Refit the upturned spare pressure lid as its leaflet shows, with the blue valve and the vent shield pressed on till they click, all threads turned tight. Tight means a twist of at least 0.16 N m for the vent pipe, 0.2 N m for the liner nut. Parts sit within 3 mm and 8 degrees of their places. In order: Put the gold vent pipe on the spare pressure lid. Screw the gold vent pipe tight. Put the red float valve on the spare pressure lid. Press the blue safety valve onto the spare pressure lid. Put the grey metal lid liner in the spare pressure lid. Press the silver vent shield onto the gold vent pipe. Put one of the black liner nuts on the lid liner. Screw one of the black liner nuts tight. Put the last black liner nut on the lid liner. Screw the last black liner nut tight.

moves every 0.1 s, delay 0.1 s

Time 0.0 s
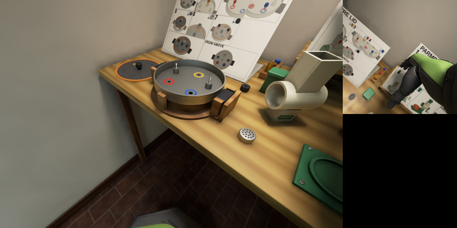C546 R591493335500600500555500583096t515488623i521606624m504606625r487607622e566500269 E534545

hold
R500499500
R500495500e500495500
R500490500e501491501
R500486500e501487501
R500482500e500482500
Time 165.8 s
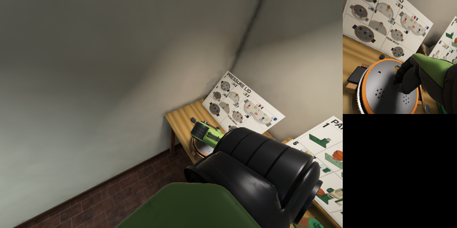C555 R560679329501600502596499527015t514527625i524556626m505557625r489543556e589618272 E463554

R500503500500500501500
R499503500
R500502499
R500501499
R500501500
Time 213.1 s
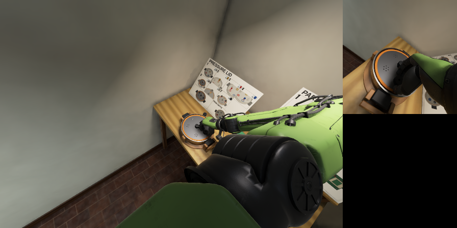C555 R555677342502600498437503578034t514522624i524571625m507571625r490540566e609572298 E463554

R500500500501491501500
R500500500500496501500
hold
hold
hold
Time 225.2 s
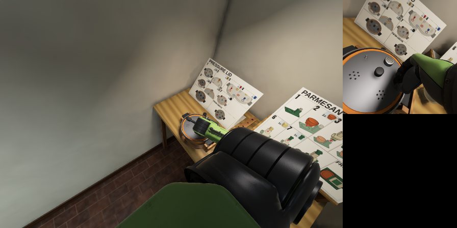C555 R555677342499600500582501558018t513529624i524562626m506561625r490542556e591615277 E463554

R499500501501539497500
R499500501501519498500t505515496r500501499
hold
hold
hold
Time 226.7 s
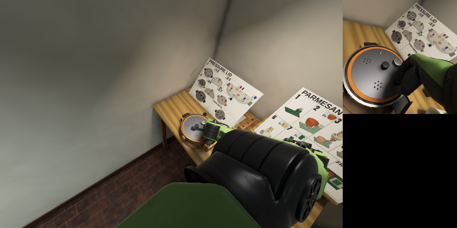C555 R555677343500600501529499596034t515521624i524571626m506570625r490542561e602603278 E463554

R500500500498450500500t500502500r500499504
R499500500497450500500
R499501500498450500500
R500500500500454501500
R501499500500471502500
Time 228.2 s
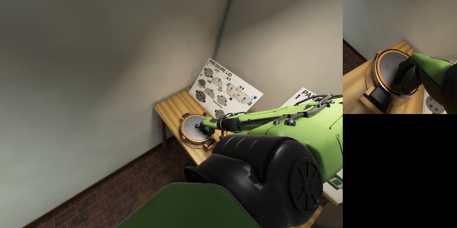C555 R555677342500600499429501571023t515526624i524564625m507563626r490541566e609572299 E463554

Ri500496500
Rt500505499i499499500m500497499
Rt501511498i499497499m500494499r500500498
R500500500500503500500t501510498r500500497
R499501501499520499500t501510497i499495498m499494498r500500497
R500500501499539499500t501511497r500500497
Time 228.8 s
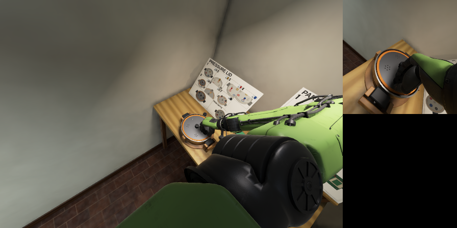C555 R555677342501600499433501574020t515527624i524562625m507562625r490541563e609572298 E463554

R501500500501549500500t501512497r500500497
R501500500502550500500t501514497m500494498r500500497
R500500500502550500500t501515496i499494498m500494497r500501497
R500500500501549500500t501516496m500493497r500501497
R500500501500549500500
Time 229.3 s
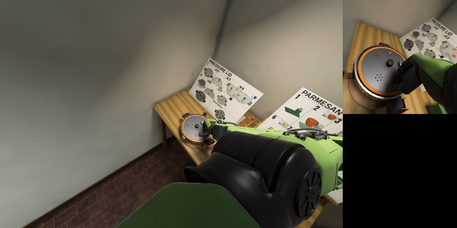C555 R555678342499600501514500599019t515528624i524562625m506562625r490541558e608591283 E463554

R500500501499549500500r500501498
R501500501499549500500
R501500501499549499500
R501500501500550498500
R500499500501546497500
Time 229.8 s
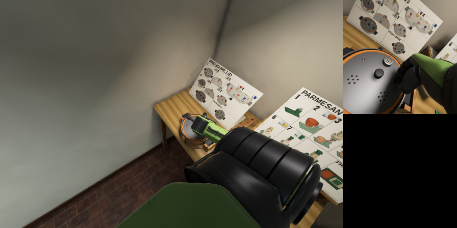C555 R555678342499600500586501550019t514528624i524562625m506562625r490542556e589617277 E463554

R500499500501529497500
R501500501500511498500t503513496m499490496r500501500
hold
hold
Rt502509498i499495499m500493497
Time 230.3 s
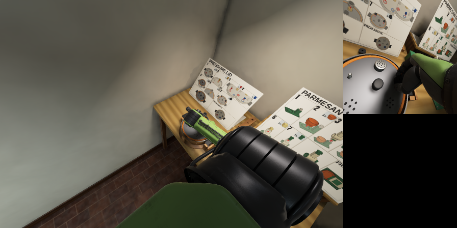C555 R555678342502600500599498517019t515528624i524562625m506562625r490543556e577624282 E463554

hold
R500500501501500500500
Rt502512497m500493497
R500500502t502511497
Rt502512497
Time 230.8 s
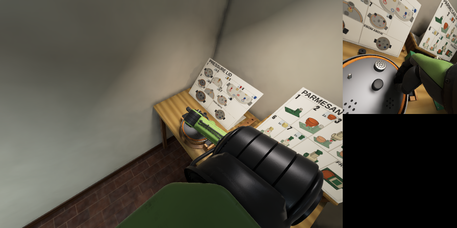C555 R555678342502600501598498517019t514528624i523562625m506562625r490543556e578624282 E463554

Rt502514496i499494498m500492496
R500500501t502515496m500491496
Rt501507498i500497499m500496498
Rt500499500i500501500m500500501
R501499502499489501500t500498500i500502500m500502500
R501499502499470502500t500498500i500503500m500503500
R501500501499456502500t500497500i500504500m500504499
R501500499499452501500t500496500i500506500m500506500r500499502
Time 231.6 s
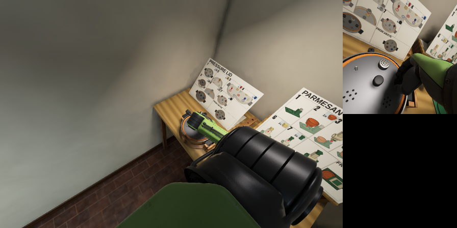C555 R555677343500600500590500544025t514524624i524564625m506565625r490543556e583621280 E463554

R500500498500451500500t501497500r500498506
R499501499501450500500i500503500r500497507
R499501500501450500500t501501500r500498506
R499500499500450500500t500502500r500499504
R499500499499451500500
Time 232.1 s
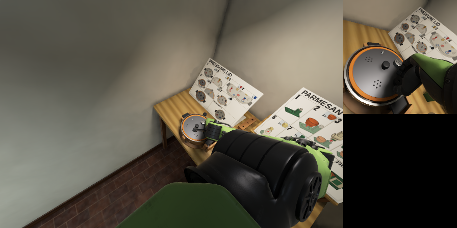C555 R555677343500600501522499598033t515522624i523570625m506570625r490540564e604601279 E463554

R499500499497451500500
R499501500497450500500r500500501
R499501500499450501500
R500499500500461501500
R501499499500481501500
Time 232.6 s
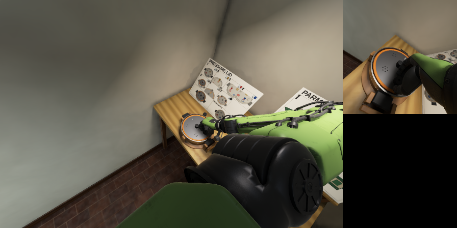C555 R555678343501600499438501578032t515523624i523570625m506570625r490540566e610575295 E463554

hold
R501500500500500500500
hold
Rt500504500i500496500m500495500
hold
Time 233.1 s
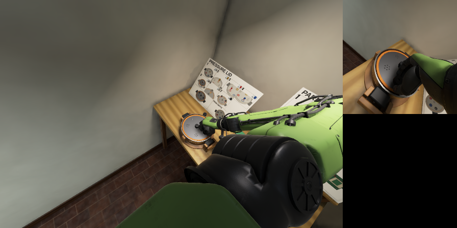C555 R555677343500600499431501572032t515523624i523570625m506570625r490540566e609572299 E463554

Rt500504500i500496500m500495500
Rt500499500i500496500m501495500
Ri500496500m501495500
Ri500498500m500495500
Rt500504500m500499499
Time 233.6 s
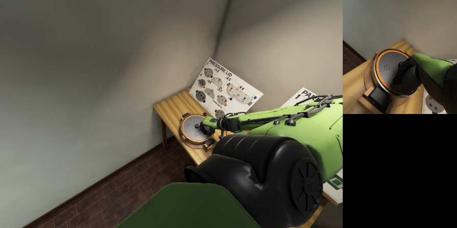C555 R555677343500600499431501572023t515525624i524564625m507562626r490540566e609572298 E463554

Rt501511498i499497499m499497498r500501498
R500500499t501514497i499495498m499495497r500500497
Rt501510498m500495498r500500497
R499501500500511499500t500510498i499494498m500494498r500500497
R499501501499530499500r500500497
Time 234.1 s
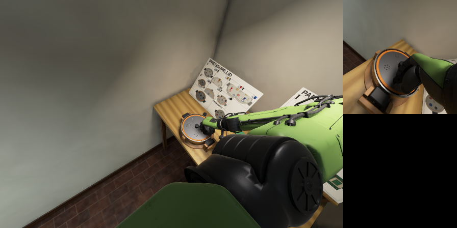C555 R555678343501600499432501573020t515528624i523564625m506561625r490540563e609572298 E463554

R500499500500544500500r500500497
R501499499502549500500t503514497i499494499r500500497
R500500500503550500500t504515496m500495498r500501497
R499500500502549500500t504515496i499493498
R498500501501549500500r500501498
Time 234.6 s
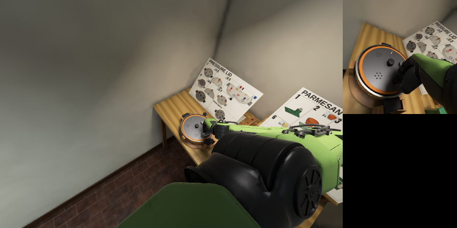C555 R555678343500600500497500600017t513528624i523562625m506559624r490541558e609588284 E463554

R498500502499549501500i499493498
R498500502499549501500
R499500502499549500500t506514496r500501499
R499500503500549499500
R499500503501549498500
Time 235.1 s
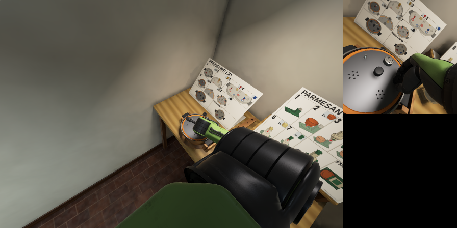C555 R555678342499600499582501558017t512529624i523563625m506559624r490542556e591615277 E463554

R499500503502539498500
R499500503501520498500t507514496
hold
hold
Rt506510498i499494498m500496499
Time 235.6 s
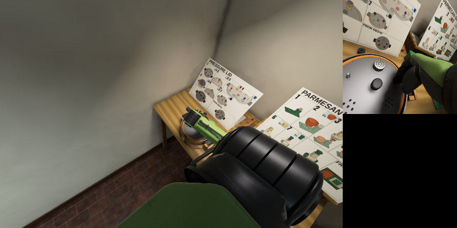C555 R555678342502600500599498517017t512529624i523563625m506560624r490543556e577624282 E463554

R500500504501496500500t502504499i500498499m500499499
R501500505500479502500t500499500i500501500m500501500
R501500505499461503500t500498500i500502500m500502500
R500500503499452502500t500498500i500503500m500503500
R499500502500450501500t500497500i500505500m500504500
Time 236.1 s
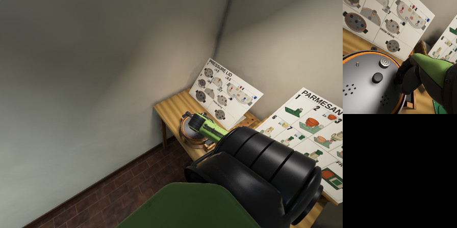C555 R555678343500600499586501551023t512526624i523565625m506562625r490543556e585620279 E463554

R499500500501450500500t501497500i500505500m500508500r500498504
R500500500501451500500t502497500r500499505
R500500499501451500500t502499500r500500507
R500500500500450500500t502501500r500499506
R499500500498450500500t501501500
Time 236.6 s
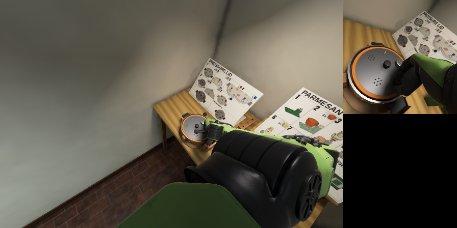C555 R555678343501600501514499599033t514522624i523570625m506571625r490541562e605598280 E463554

R499501500497450500500r500499502
R499501500498450500500r500500501
R500500500500454501500r500500501
R501499499500471501500
R501499499500489501500
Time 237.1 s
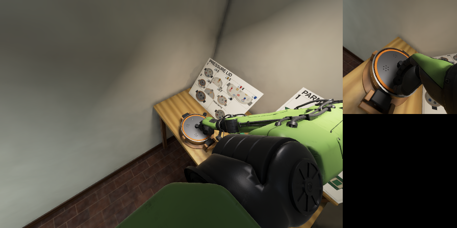C555 R555678343501600500434501575033t515523624i523570625m506571625r490540566e610574296 E463554

hold
hold
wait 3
R499500500
hold
hold
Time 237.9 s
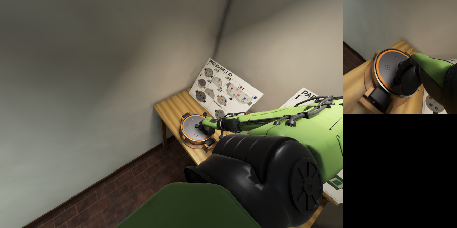C555 R555678343500600499431500572033t515523624i523570625m506571625r490540566e609573298 E463554

hold
Rt500504500i500496500m500496500
hold
Rt500504500i500496500m500496500
Rt500499500i500496500m500496500
Ri500496500m500496500
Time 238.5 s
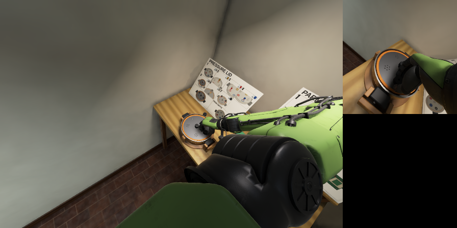C555 R555678343500600500431500572025t515526624i523566625m506566625r490540566e609573298 E463554

Ri500496500m500496500
Ri500496500m500496500
Ri500501500m500496500
Rt500501500i500499500m501500500
R500500499t501508499i500496499m500498499r500500499
Rt501512498i499494499m500496498r500500497
Rt501509498
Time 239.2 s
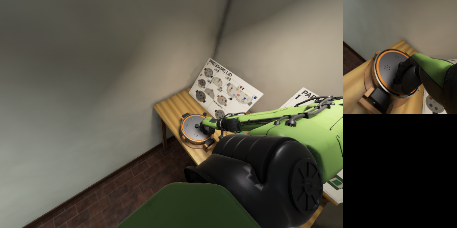C555 R555678343500600500431500572021t515526624i524562626m506562625r490540565e609573298 E463554

R499501500500510499500t501509498i499494498m500495498r500500497
R499501500499530499500r500500497
R500500500499544500500t501511497r500500497
R501500500501549500500t502513497m500495498r500500497
R501500500502550500500t502514496i499494498m499494497r500501497
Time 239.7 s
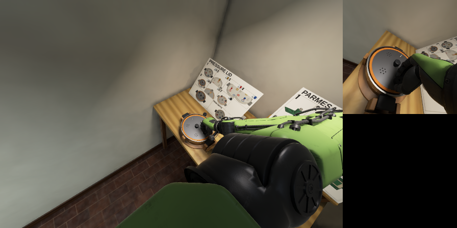C555 R555678343500600499469501595020t514527624i524561625m507561625r490540560e610579292 E463554

R500500500502550500500
R499500500500550500500r500501498
R500500501499549500500r500501498
R500500501499549500500
R501499501499549500500
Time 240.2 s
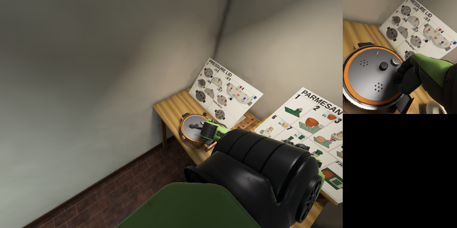C555 R555678343499600500556501583019t514528624i524561625m506562625r490542556e599607277 E463554

R501499501500549499500t504513497m500493498r500501500
R500500501501549498500
R499499500501538497500
R500499501501519498500
Rt503511497i498491497m500491496
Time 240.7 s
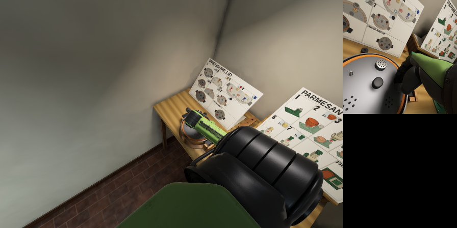C555 R555678342501600500598499519019t515529624i524562625m506563625r490543556e579623281 E463554

hold
hold
Rt501506499i499496499m500496499
R500499501500496500500t500501500i501500500m500500501
R501499502499480501500t500499500i500502500m500502500
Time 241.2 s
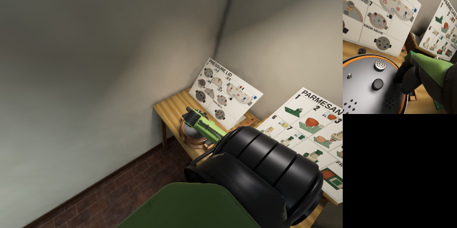C555 R555678342501600501598499517020t515528624i524562625m506563625r490543556e577624282 E463554

R501500502499462502500t500498500i500502500m500503500
R501500501499452502500t500496500i500504500m500503500
R501500500500450501500t500496500i500506500m500506500r500499502
R500500500501450500500t500497500i500505500r500499505
R499500500501450500500t500499500r500499505
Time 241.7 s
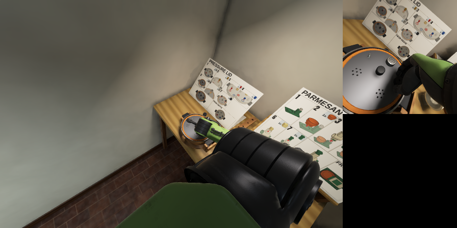C555 R555678343500600499563501578031t515523624i524568625m506569626r490542557e593614277 E463554

R499500500501449500500r500499506
R500500499500450500500t500501500r500499505
R500500499498450500500
R499500500497450500500
R499501501498450500500
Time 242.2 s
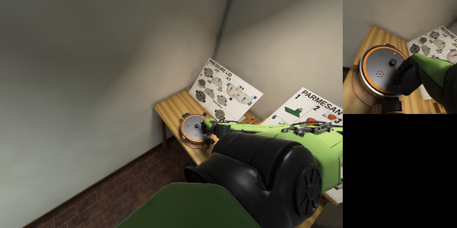C555 R555678343501600500478501597032t515523624i524570625m506571626r490541565e609586286 E463554

R499500500500453501500
R500499499500471501500
R501499499500489501500
hold
hold
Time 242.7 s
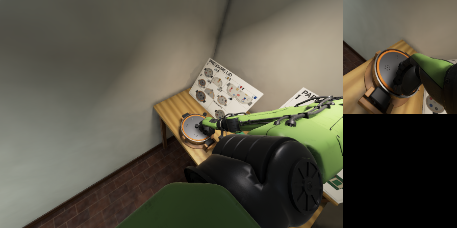C555 R555678342500600500430500572032t515523624i524570625m506571626r490541565e609573298 E463554

Rt500503501i500495500m500495500
Rt500504501m500494500
Rt500504500i500494500m500494500
Rt500506500i500494500m500494500
Rt500506500i500494500m500494500
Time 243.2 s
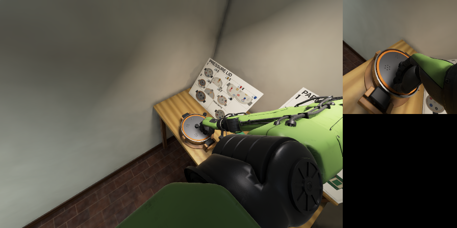C555 R555678342500600500431500572022t515527625i524564626m506564626r490541565e609573298 E463554

Rt500502499i499498499m500499499
Rt501508497i499496498m500497497
R500500500t501514496i498494498m500494497r500500497
R500500500500503500500t501517495i498492498m500492497
R499500501499520499500r500500497
R499500501499539499500i499491497r500500497
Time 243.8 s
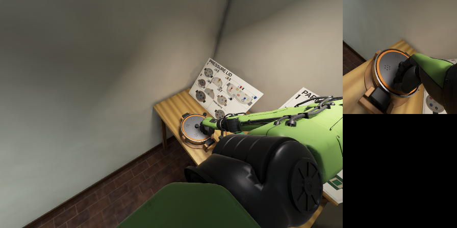C555 R555678342500600499432500573019t515529624i524563626m506562625r490541563e609573297 E463554

R500500500501548500500
R501500500502549500500r500500497
R500500500502549500500
R500500501501549500500t503517495i498493498r500501497
R500500501499549500500
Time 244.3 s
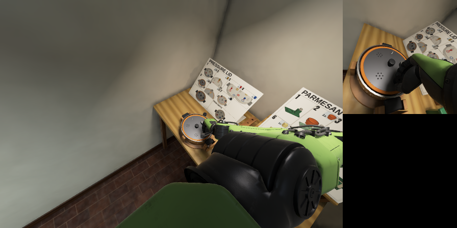C555 R555678342500600500506500600018t514529624i525562625m506562625r490541559e608592282 E463554

R500500501499549500500
R500500501499550500500r500501499
R501500501499549500500
R501500501500549498500
R500499501501546497500
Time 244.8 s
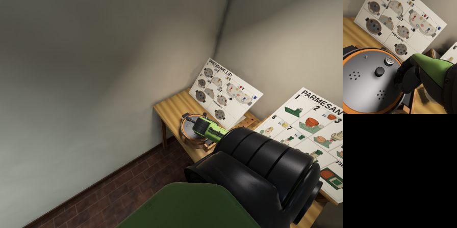C555 R555678342499600500582501557018t514529624i524562625m506562625r490542556e588617277 E463554

R500499501501529497500
R500500501t505515496i498491497
hold
R501499501500500500500
hold
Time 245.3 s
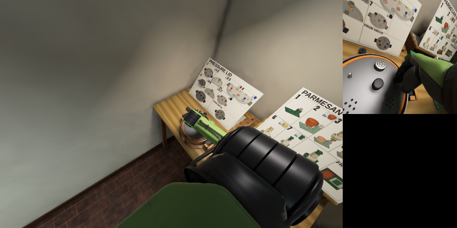C555 R555678342501600500598499517018t515530624i524563626m506563625r490543556e577624282 E463554

hold
Rt503512497i499493498m500494498
R500500501500496500500t501504499i500498499m500498499
R501500502500480502500t500499500i500501500m500501500
R501500502499462502500t500498500i500502500m500502500
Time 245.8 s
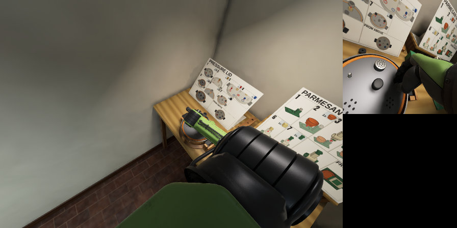C555 R555678342501600500598499519019t515529624i524563626m506563625r490543556e578624282 E463554

R501500502499452502500t500497500i500503500m500503500
R500500500500450500500t500497500i500505500m500504500
R500500499501450500500t500496500i500506500m500506500r500499504
R499500499501450500500t500497500m500504500r500498506
R499501499501450500500t500499500r500498507
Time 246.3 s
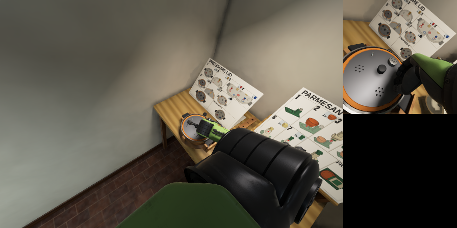C555 R555678343500600500556500583030t515524624i524569625m506568625r490542557e597609277 E463554

R500500499500450500500i499500500r500499505
R500500499498450500500t500501500r500500503
R499500500498450500500r500500502
R499501500499450500500
R500500499500453501500
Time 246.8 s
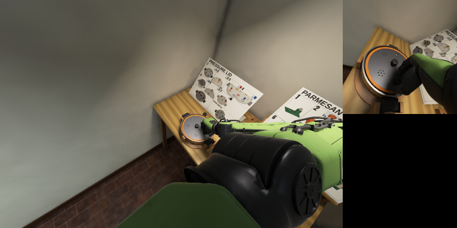C555 R555678343501600499469501595033t515523625i523570625m506570625r490540565e610581290 E463554

R501499499501471501500
R501499499500489501500
hold
hold
Rt500505500i500496500m500496500
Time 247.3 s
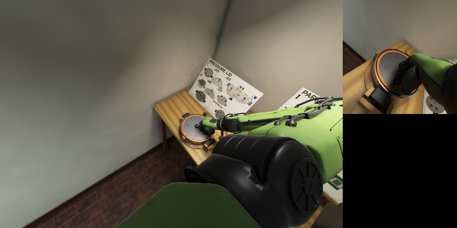C555 R555678342500600500431500572032t515523625i523570625m506570625r490540566e609573297 E463554

Ri500495500m500495500
Rt500505500i500495500m500495500
Rt499500500i500495500m500495500
Ri500495500m500495500
Ri500499500m500495500
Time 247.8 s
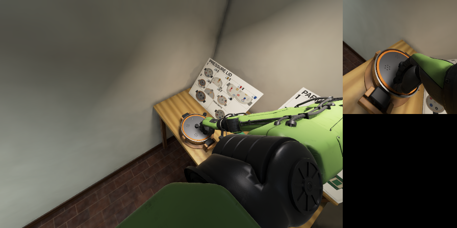C555 R555678342500600500431500572023t515527625i523564626m506564625r490540566e609573297 E463554

Rt500504499i500498499m500499499
Rt501510498i500495498m500497498r500500499
Rt501513497i499494498m500496498r500500497
Rm500495498
R499500500500503500500i499493498r500500497
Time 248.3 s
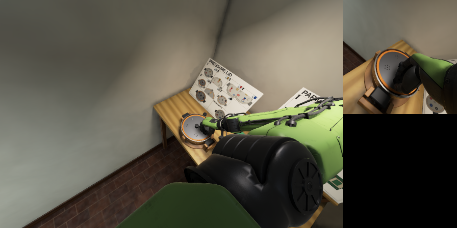C555 R555678342500600500431500572019t515528624i524563625m506562625r490540564e609573297 E463554

R499501501499520499500r500500497
R500500501499539499500r500500497
R500499500500548499500t502514496m500495498r500500497
R500500500502550500500t503515496r500501497
R500500500502550500500t503517496i498493498m499494498
